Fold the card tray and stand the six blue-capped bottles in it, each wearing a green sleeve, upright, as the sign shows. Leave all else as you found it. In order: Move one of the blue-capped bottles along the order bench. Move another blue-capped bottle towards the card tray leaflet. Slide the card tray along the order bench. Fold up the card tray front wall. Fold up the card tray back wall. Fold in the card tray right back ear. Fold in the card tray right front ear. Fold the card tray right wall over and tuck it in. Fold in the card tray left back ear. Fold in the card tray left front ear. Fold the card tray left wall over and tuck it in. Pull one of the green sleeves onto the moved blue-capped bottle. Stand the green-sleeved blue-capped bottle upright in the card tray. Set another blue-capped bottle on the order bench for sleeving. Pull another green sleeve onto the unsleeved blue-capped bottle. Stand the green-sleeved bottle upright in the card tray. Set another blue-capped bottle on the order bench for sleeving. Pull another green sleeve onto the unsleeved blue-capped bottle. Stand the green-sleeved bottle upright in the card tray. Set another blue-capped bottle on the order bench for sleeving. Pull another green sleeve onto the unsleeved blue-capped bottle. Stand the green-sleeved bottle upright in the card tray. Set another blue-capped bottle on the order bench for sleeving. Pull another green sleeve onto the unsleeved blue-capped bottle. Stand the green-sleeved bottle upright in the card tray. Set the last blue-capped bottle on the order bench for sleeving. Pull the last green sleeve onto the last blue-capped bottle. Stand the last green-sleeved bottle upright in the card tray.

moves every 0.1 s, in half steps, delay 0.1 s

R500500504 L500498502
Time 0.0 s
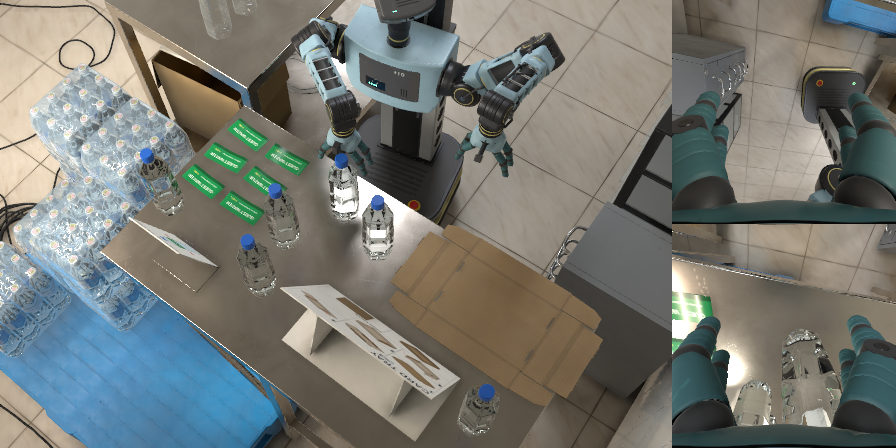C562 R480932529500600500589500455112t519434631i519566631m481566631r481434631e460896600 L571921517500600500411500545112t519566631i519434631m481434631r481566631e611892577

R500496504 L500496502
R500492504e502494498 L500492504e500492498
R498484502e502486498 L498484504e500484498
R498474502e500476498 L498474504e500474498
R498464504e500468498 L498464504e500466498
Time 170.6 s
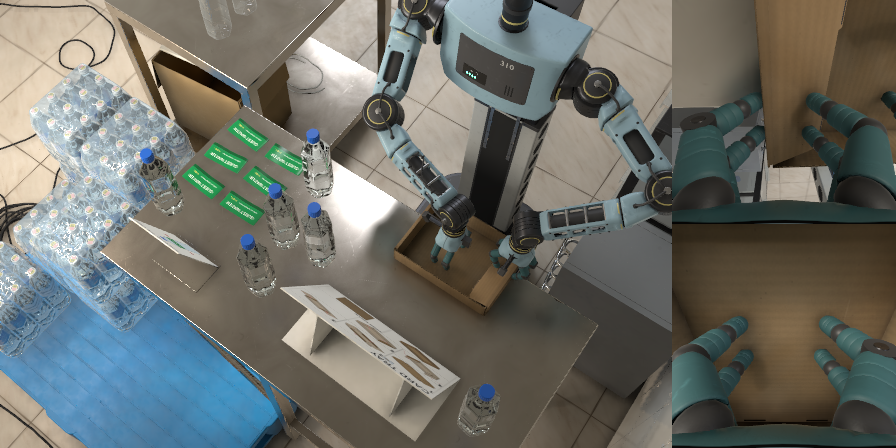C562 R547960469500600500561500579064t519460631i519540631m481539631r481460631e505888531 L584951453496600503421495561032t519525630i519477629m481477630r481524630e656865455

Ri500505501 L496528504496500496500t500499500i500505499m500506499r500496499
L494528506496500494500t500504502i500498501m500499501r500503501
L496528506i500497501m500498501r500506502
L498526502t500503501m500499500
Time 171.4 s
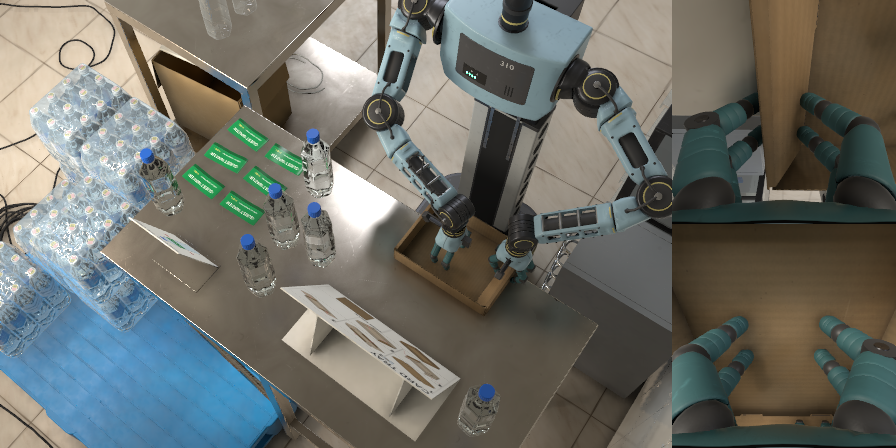C562 R547960469500600500561500579064t519460631i519540631m481539631r481460631e505888531 L584957453500600501421500561026t519521630i519479630m481479630r481520630e652868454

Rm500501500 L504506498t500478489i500535479m500535479r500465477
L504506498t500480490i500533480r500466478
L504504498t500480490i500534478m500535478r500466477
Rr500499500 L502500500t500487493i500529481m500530481r500473481
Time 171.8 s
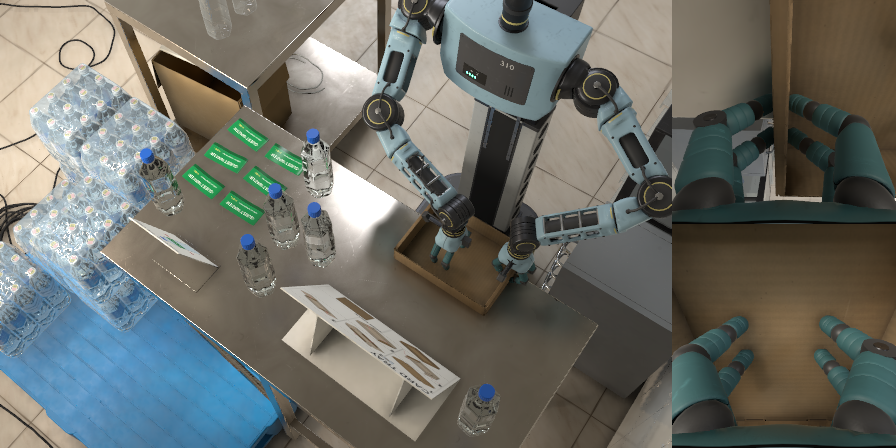C562 R547960469500600500561500579064t519460631i519540631m481539631r481460631e505888531 L586958452500600500421500561003t519508625i519489627m481489627r481508626e653868454

L502500498t500486493i500530480m500531480r500472480
L504500498t500486492r500471479e500492498
L504502496t500485492
Rm500501500
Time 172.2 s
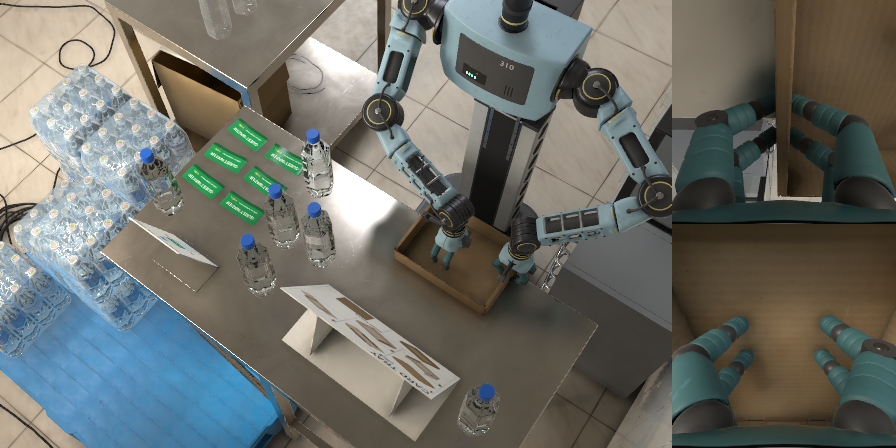C562 R547960469500600500561500579064t519460631i519540631m481539631r481460631e505888531 L586958451500600500421500561003t519509626i519490627m481490627r481508626e653868454

hold
Rm500502500
Lm500529480r500469478
hold
Rr500498500
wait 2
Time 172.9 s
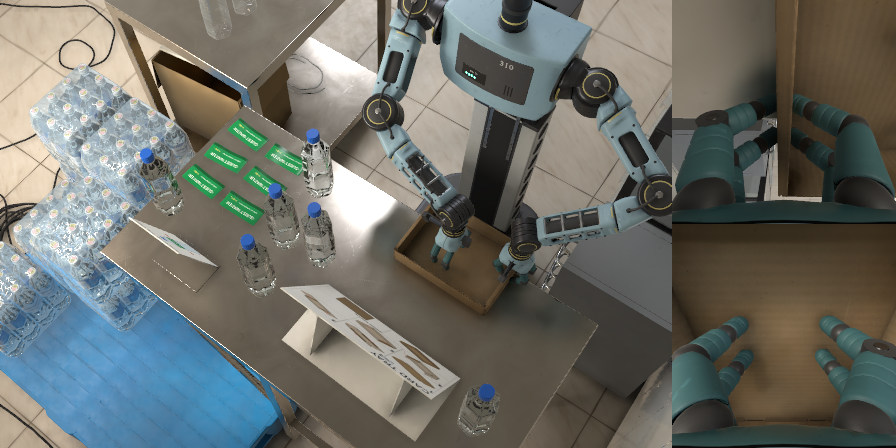C562 R547960470500600500561500579064t519460631i519540631m481540631r481459631e505888531 L586958451500600501421500561003t519509626i519490626m481490627r481509626e653867454

hold
Li500529481r500469477
hold
Rt500503500 L504502498
hold
Rr500500501
Rt500502501
hold
R498508508m500500501
R496472510m500499500r500501500 Lr500469476
R492430512i500505501
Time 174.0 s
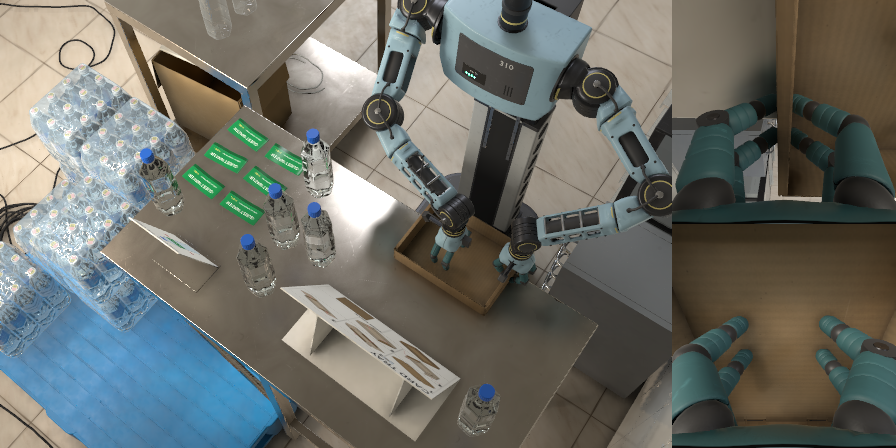C562 R547960470500600500561500579064t518460631i519540631m481541631r481459632e505888532 L586958451500600500421500561003t519509626i519490627m481490627r481509626e654867454

R492390510t500501500i500501500
R492372512t500503499i500498499m500496499r500504499 L500502498
R494384510t500501499i500500499m500497499r500502499 L496502488
R494398510t500511498i500485499m500483498r500517498 L490502478
